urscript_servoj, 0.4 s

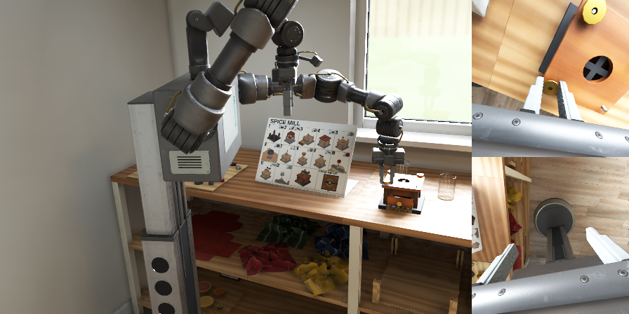R joints 142 7 -89 118 -66 48 -148, 317 -19 468, 0 0 -100, 0 -100 0, 110. L joints 90 20 -112 53 -72 13 31, 652 285 111, 0 0 -100, 100 -7 0, 23. Torso joints 826. Base. Camera 403 -1285 755, -19 93 -33, 98 18 -6
servoj([2.4738, 0.1274, -1.5551, 2.0656, -1.1534, 0.8296, -2.5803]) # right
rq_move(0) # right
servoj([1.5671, 0.3457, -1.9543, 0.9298, -1.2557, 0.2227, 0.5463]) # left
rq_move(201) # left
set_torso([0.826])
set_base([0.000, 0.000, 0.0000])

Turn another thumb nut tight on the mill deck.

servoj([2.4732, 0.1284, -1.5562, 2.0655, -1.1536, 0.8293, -2.5820]) # right
servoj([1.6106, 0.3295, -2.0875, 0.9667, -1.1663, 0.3090, -0.0026]) # left
rq_move(255) # left
set_base([0.000, 0.000, -0.0002])
